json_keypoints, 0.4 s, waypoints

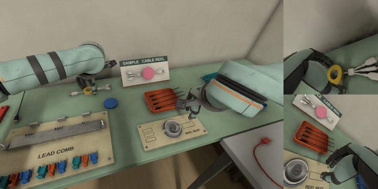R 528 -178 69, 0 1 -100, 97 -22 0, 21, tips 12 23 105, 18 56 105, 4 56 105. L 715 170 14, 0 0 -100, -67 -74 0, 56, tips 12 -5 104, 18 -73 105, 3 -74 105. Base. Camera 286 -7 368, 74 -7 -67, -7 -100 3
{"right": {"points": [528.0, -179.5, 189.4, 508.7, -173.9, 69.4, 548.2, -183.0, 69.4], "thumb": [12.0, 22.9, 104.5], "index": [17.6, 56.3, 105.4], "middle": [3.7, 55.8, 105.1]}, "left": {"points": [715.7, 170.3, 134.5, 690.1, 141.8, 14.6, 740.7, 198.2, 14.4], "thumb": [12.4, -5.3, 104.1], "index": [18.0, -73.5, 105.4], "middle": [3.0, -73.7, 105.1]}, "base": [0.0, 0.0, 0.000]}

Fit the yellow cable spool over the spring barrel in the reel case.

{"right": {"points": [578.1, -311.7, 197.9, 558.8, -304.0, 77.9, 597.1, -320.3, 77.9], "thumb": [12.5, 22.3, 104.6], "index": [17.7, 56.0, 105.4], "middle": [3.7, 56.0, 105.1]}, "left": {"points": [715.8, 169.8, 134.6, 690.2, 141.4, 14.7, 740.8, 197.8, 14.4], "thumb": [12.4, -5.4, 104.2], "index": [18.0, -73.2, 105.4], "middle": [3.0, -73.9, 105.1]}, "base": [0.1, -0.1, 0.000]}
